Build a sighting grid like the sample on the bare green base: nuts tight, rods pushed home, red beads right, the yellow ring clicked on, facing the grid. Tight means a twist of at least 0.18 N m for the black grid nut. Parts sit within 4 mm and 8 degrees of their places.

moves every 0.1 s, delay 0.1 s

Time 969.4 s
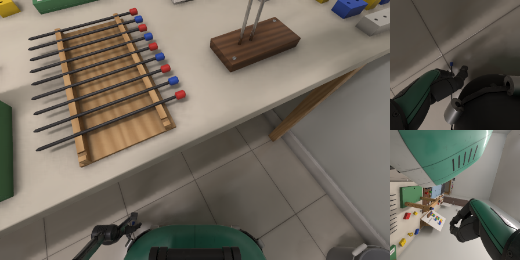C564 R499454286425550542445487418000t514538623i519549625m506544568r490541560l479540555e562511288 L432724218536569438546428447012t576427585i524387621m504411629r482355597l460378586e427594204 E500535

L502508498i501493496m500504498
Li501493496m500503498
Li501493496
Li500493496
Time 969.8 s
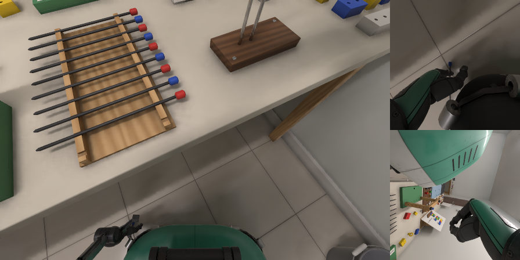C564 R499454286425550542445487418000t514538623i519549625m506544568r490541560l479540555e562511288 L433727217536571439546430446012t576427585i524382619m504417626r482355597l460378586e430595207 E500535

L500500500i500493496
Li500494495
Li501494495
Li500494495
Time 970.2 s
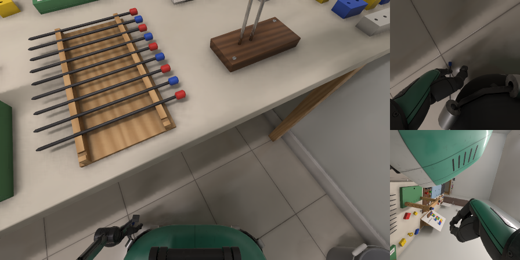C564 R499454286425550542445487418000t514538623i519549625m506544568r490541560l479540555e562511288 L433727217536571439546430446015t576427585i524375615m504417625r482355597l460378586e430595207 E500535

Rt501503500 Li501494495
Li501494495
Li501494495
Li501494495
Li501494495
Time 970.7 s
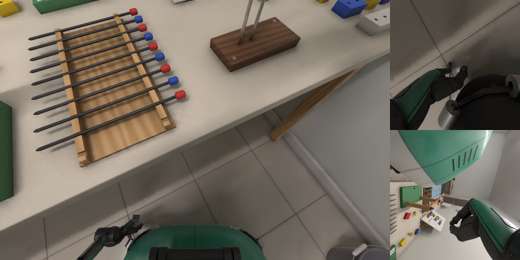C564 R499454286425550542445487418000t514538623i519549625m506544568r490541560l479540555e562511288 L433727217536571439546430446017t576427585i525372612m504417625r482355597l460378586e430595207 E500535

Li501494495
Li500494495
Li500494495
Li500494494
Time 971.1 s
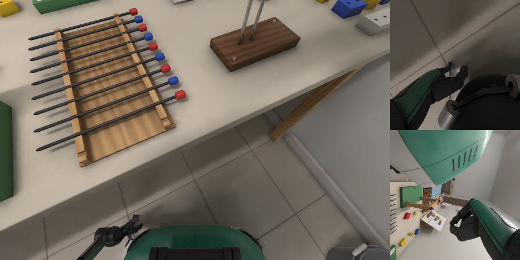C564 R499454286425550542445487418000t514538623i519549625m506544568r490541560l479540555e562511288 L433727217536571439546430446020t576427585i526366608m504417625r482355597l460378586e430595207 E500535

Li501495494
Li501495494
Li501495494
Li501495494
L500501501501500500500i501495494
L501503501i500495494
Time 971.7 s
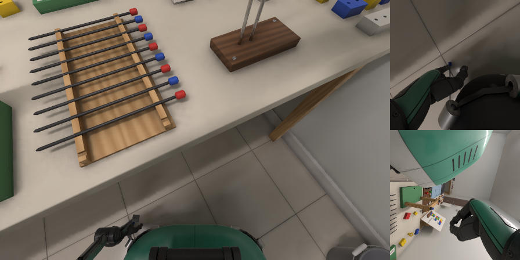C564 R499454286425550542445487418000t514538623i519549625m506544568r490541560l479540555e562511288 L433727217536571439546430446022t576427585i526361602m504417625r482355597l460378586e430595207 E500535

L501504502501500500500i500495494
L501504501i500495494
L500503501501500500500i501495494
L500501501
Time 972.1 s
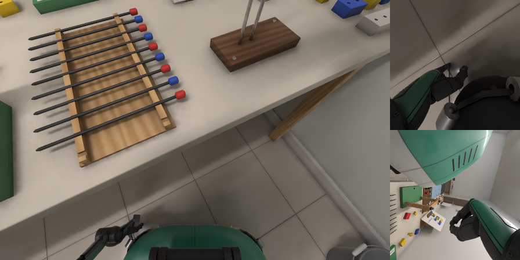C564 R499454286425550542445487418000t514538623i519549625m506544568r490541560l479540555e562511288 L433728217536571440546430445024t576427585i526357598m504417625r482355597l460378586e431595210 E500535

Li500499498
hold
Li500502502
hold
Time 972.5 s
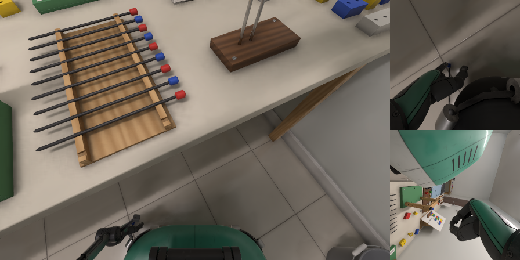C564 R499454286425550542445487418000t514538623i519549625m506544568r490541560l479540555e562511288 L433729218536572440546431445025t576427585i527355595m504417625r482355597l460378586e432596210 E500535

L501501500500500499500
hold
L502501500
L501500500
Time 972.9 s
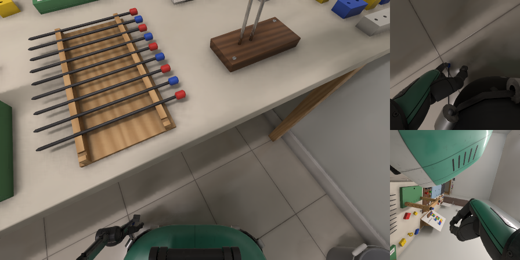C564 R499454286425550542445487418000t514538623i519549625m506544568r490541560l479540555e562511288 L433729218536571440546430445025t576427585i527356596m504417625r482355597l460378586e432596212 E500535

Ri500501500
hold
hold
L500501500
L500502500
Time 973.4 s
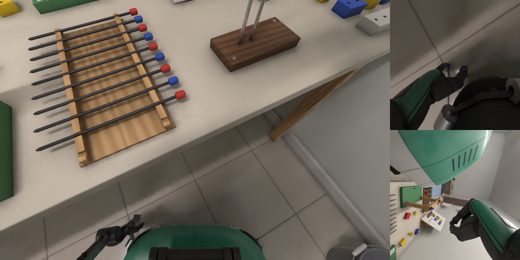C564 R499454286425550542445487418000t514538623i519549625m506544568r490541560l479540555e562511288 L434729218536571440546430445025t576427585i527356596m504417625r482355597l460378586e432596212 E500535

hold
L500501500
hold
hold
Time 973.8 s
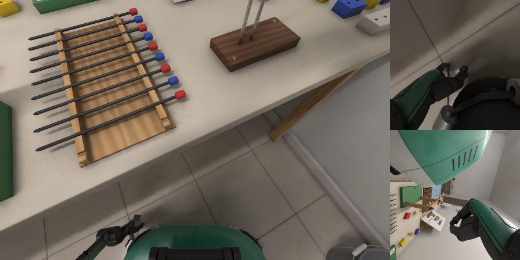C564 R499454286425550542445487418000t514538623i519549625m506544568r490541560l479540555e562511288 L434730217536571440546430445025t576427585i527356596m504417625r482355597l460378586e433596214 E500535

Ri500502500 L499501500
L500501501501501500500
hold
L500500501501500500500i499501501
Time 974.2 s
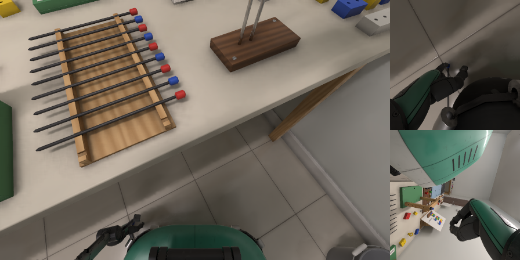C564 R499454286425550542445487418000t514538623i519549625m506544568r490541560l479540555e562511288 L434730218536572440546431444025t576427585i527356596m504417625r482355597l460378586e434596215 E500535

hold
Li499501501
hold
Li500501501
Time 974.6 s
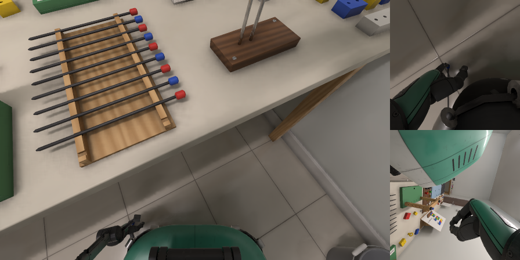C564 R499454286425550542445487418000t514538623i519549625m506544568r490541560l479540555e562511288 L434730218536572441546431444024t576427585i526357597m504417625r482355597l460378586e434596215 E500535

Li501501502
L502499499499500501500
L502499499498500502500i501500501
L501500499i501499498
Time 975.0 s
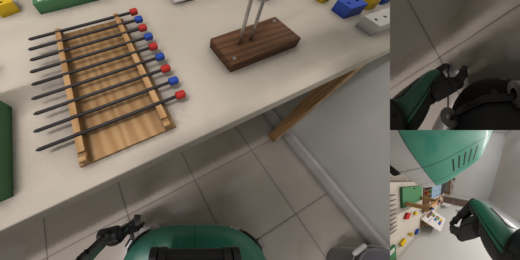C564 R499454286425550542445487418000t514538623i519549625m506544568r490541560l479540555e562511288 L434730218536572441546431444024t576427585i527357598m504417625r482355597l460378586e434596215 E500535

L500501500
L501501500i500498498
L501501500i498498498
Li497498498
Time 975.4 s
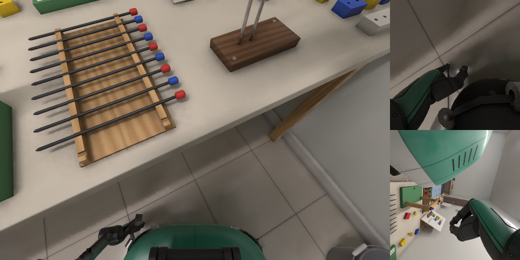C564 R499454286425550542445487418000t514538623i519549625m506544568r490541560l479540555e562511288 L434730218535572440547431444024t576427585i528358599m504417625r482355597l460378586e435596216 E500535

Li497498498
L500500500i500498498
Li502499498
Ri500502500 L500500501500500499500i504499498
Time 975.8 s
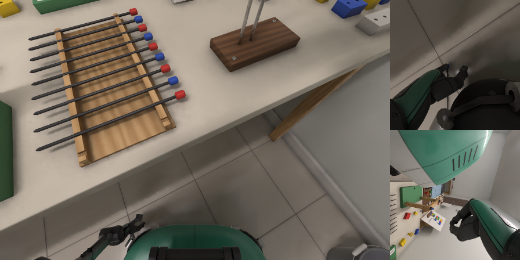C564 R499454286425550542445487418000t514538623i519549625m506544568r490541560l479540555e562511288 L434731218534573441547432444025t576427585i524356596m504417625r482355597l460378586e435597217 E500535

Li504499498
L501499502i504500500
Li504502502
Rt501502499 L501499500i504503504
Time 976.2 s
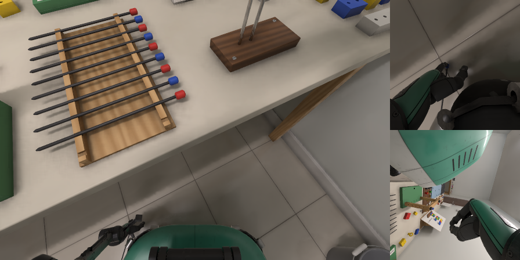C564 R499454286425550542445487418000t514538623i519549625m506544568r490541560l479540555e562511288 L434731219534573441547433443026t576427585i526354594m504417625r482355597l460378586e436597218 E500535

Li502504504
Li500502503
Li496503504
Li496501502
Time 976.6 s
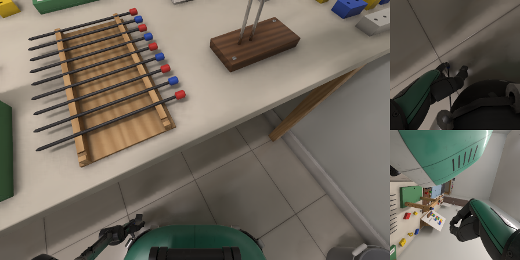C564 R499454286425550542445487417000t514538623i519549625m506544568r490541560l479540555e562511288 L434731219534573441547432443024t576427585i530357597m504417625r482355597l460378586e436597218 E500535

Li496501501
Li496499498
Li496498498
Li497498497
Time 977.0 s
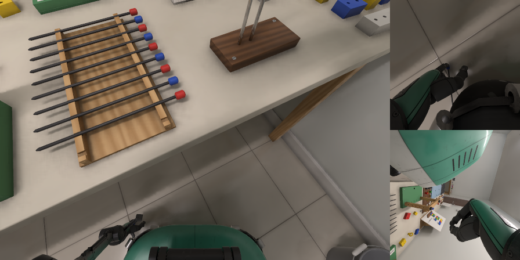C564 R499454286425550542445487417000t514538623i519549625m506544568r490541560l479540555e562511288 L434731219534574442547433443024t576427585i526358598m504417625r482355597l460378586e436597218 E500535

Li500498498
Li504499498
Li504499498
Li504499498
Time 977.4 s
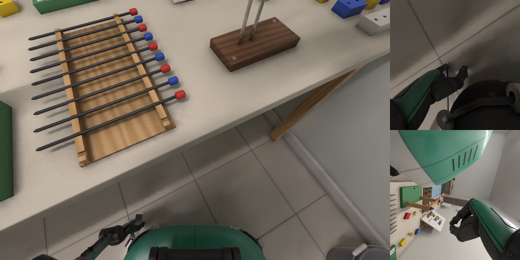C564 R499454286425550542445487418000t514538623i519549625m506544568r490541560l479540555e562511288 L434731219534574442547433443025t576427585i524355596m504417625r482355597l460378586e436597218 E500535

Li504499498
Li504499498
hold
hold
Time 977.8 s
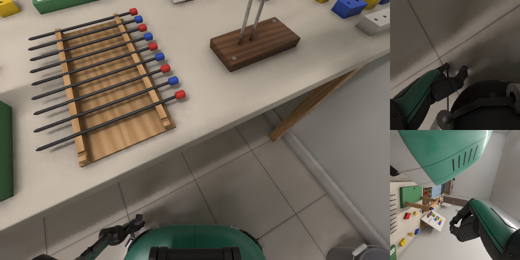C564 R499454286425550542445487417000t514538623i519549625m506544568r490541560l479540555e562511288 L434731219534574442547433443025t576427585i528356596m504417625r482355597l460378586e436597218 E500535

Li499498498
Li496498498
hold
Li496498498
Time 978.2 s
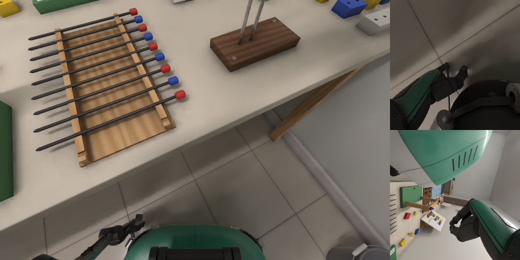C564 R499454286425550542445487418000t514538623i519549625m506544568r490541560l479540555e562511288 L434731219534573441547432443025t576427585i528355595m504417625r482355597l460378586e436597218 E500535

Li498499498
Li500499498
Li502499498
Li504499498
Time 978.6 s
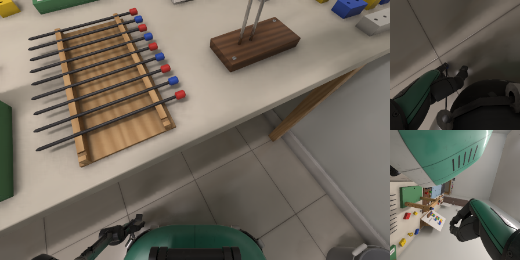C564 R499454285425550542445487417000t514538623i519549625m506544568r490541560l479540555e562511288 L434731219535573441547432443026t576427585i525354594m504417625r482355597l460378586e436597218 E500535

Li504499498
Li504499498
Rt501503499
Li500498498
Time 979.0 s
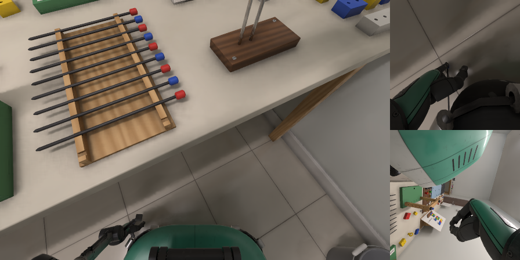C564 R499454285425550542445487417000t514538623i519549625m506544568r490541560l479540555e562511288 L434731219535573441547432443025t576427585i529355595m504417625r482355597l460378586e436597218 E500535

Li497498498
Li496498498
Li496498498
Li497499498
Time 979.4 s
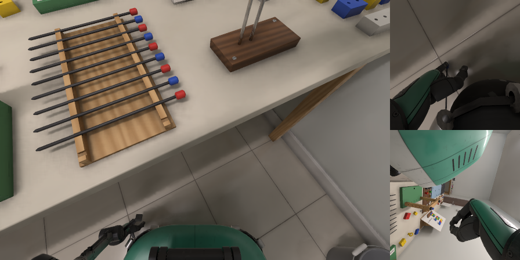C564 R499454286425550542445487418000t514538623i519549625m506544568r490541560l479540555e562511288 L434731219535573441547432444026t576427585i527353593m504417625r482355597l460378586e436597218 E500535

Li499499498
Li502499498
Li504499498
Li504499498
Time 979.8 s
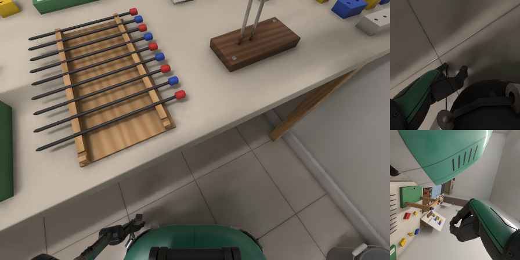C564 R499454285425550542445487417000t514538623i519549625m506544568r490541560l479540555e562511288 L434731219535573441547432444026t576427585i525354594m504417625r482355597l460378586e436597218 E500535

Li504499498
hold
Li501498498
Li498498498
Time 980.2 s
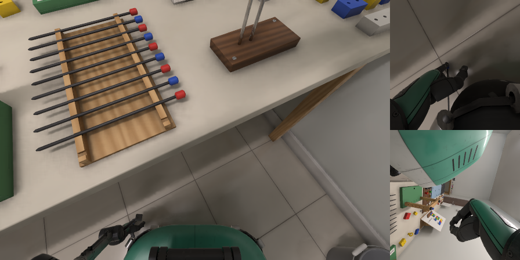C564 R499454286425550542445487417000t514538623i519549625m506544568r490541560l479540555e562511288 L434731219535573441547432443025t576427585i529355595m504417625r482355597l460378586e436597218 E500535

Li496498498
Li496498498
Li496498498
Li499499499
